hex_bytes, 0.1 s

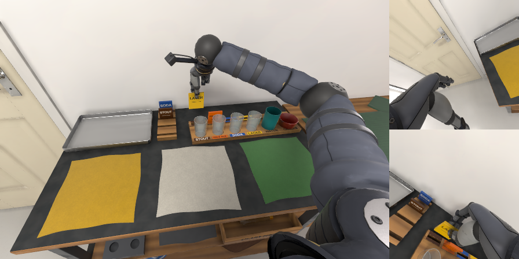R 6 353 579, 0 100 0, -14 0 99, 3, tips 15 37 124, 24 56 125, 7 55 125, -10 42 56, -22 42 51. L -546 297 91, 0 100 0, 48 0 -88, 96, tips 15 12 123, 21 -106 124, 4 -106 125, -13 -107 122, -28 -104 102. Base. Head -29 43. Camera 523, 0 68 73, 100 0 0

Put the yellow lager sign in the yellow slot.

72A7FC803800800800FFF800800800800800800800800800800800800800800800800800800800800800000800800800800800800800800800800800800800800800800800800800800
